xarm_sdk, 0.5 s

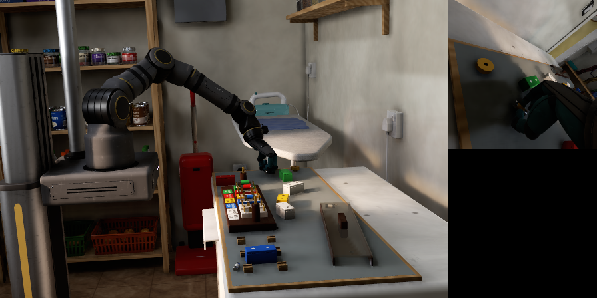R 514 167 13, 0 0 -100, 48 -88 0, 0, tips 15 29 89, 16 47 91, 6 37 57. Base. Camera 304 -1425 399, 5 98 -18, 100 -6 -4
arm.set_servo_cartesian([514.2, 167.3, 12.8, 180.0, -0.1, 28.8])
arm.set_gripper_position(5)
arm.move_thumb(14.8, 28.8, 89.1)
arm.move_index(15.5, 46.6, 91.0)
arm.move_middle(5.6, 37.0, 57.5)
base.move(0.0, 0.0, 0.0)

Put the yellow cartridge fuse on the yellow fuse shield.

arm.set_servo_cartesian([492.2, 95.0, 68.6, 179.9, -1.3, 20.4])
arm.set_gripper_position(0)
arm.move_thumb(15.8, 38.8, 85.1)
arm.move_index(17.1, 37.9, 86.3)
arm.move_middle(5.6, 37.1, 53.0)
